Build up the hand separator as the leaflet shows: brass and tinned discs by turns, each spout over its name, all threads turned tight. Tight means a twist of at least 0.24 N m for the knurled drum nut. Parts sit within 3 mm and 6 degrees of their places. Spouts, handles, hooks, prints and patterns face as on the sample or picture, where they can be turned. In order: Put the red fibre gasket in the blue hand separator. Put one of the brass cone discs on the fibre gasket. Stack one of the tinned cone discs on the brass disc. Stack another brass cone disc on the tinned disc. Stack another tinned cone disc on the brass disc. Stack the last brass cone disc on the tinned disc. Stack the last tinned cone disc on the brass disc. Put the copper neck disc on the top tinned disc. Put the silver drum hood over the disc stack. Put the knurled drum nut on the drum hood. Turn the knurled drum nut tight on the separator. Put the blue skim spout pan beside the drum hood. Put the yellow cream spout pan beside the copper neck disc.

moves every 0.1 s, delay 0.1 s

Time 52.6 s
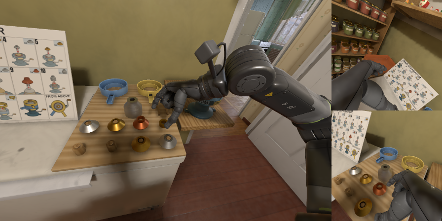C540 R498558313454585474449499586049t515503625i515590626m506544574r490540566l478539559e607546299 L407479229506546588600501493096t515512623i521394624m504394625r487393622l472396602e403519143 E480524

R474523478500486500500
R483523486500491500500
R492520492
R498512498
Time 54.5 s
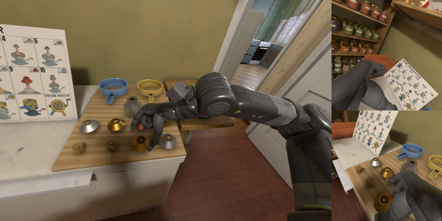C540 R487570303461585465433499574049t515503625i515590626m506544574r490540566l478539559e600549305 L407478228506546588600501493096t515512623i521394624m504394625r487393622l472396602e403519143 E480524

R501514499
R501513500
R500511500500500501500
hold
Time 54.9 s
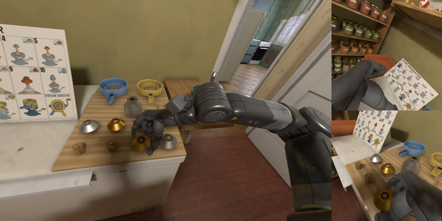C540 R487575303461585466432499573049t515503625i515590626m506544574r490540566l478539559e600551304 L407478228506546588600501493096t515512623i521394624m504394625r487393622l472396602e403519143 E480524

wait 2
Rt500501500i500499500
Rt500507500i500494500
Rt500510500i500490500
Rt500510500i500490500
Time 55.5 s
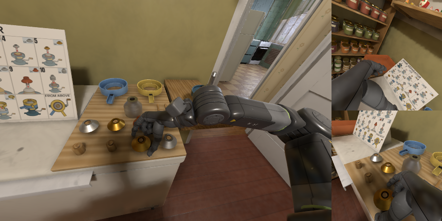C540 R487577303460585465432498573047t515505625i515589626m506544574r490540566l478539559e601552304 L407478228506546588600501493096t515512623i521394624m504394625r487393622l472396602e403519143 E480524

Rt500510500i500490500
Rt500501500i500498500
Rt501503499i501496499m500500497r500500497l501501498
hold
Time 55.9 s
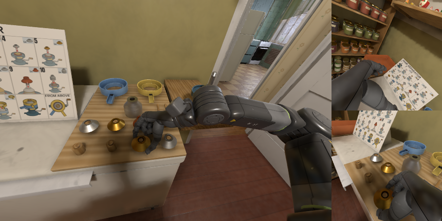C540 R487576303460585466432498573036t515512625i515581626m506544574r490540566l478539559e601552304 L407478228506546588600501493096t515512623i521394624m504394625r487393622l472396602e403519143 E480524

Rt500506499i500495499m500500497r500500497l501500497
Rt500507500i500494500m500500497r500500497l500500498
Rm500500497r500500497l500500498
Rm500500497l500501498
R502495501500501500500m500500497r500501498l500501498
R504487503
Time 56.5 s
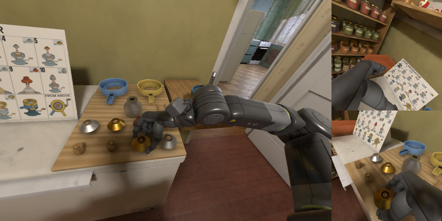C540 R487577303460585466432498573035t515512624i515580626m506544568r490540561l479540555e601552304 L407478228506546588600501493096t515512623i521394624m504394625r487393622l472396602e403519143 E480524

R511478508500504500500
R520471516500509500500
R529467523500513500500
R535466528500515500500
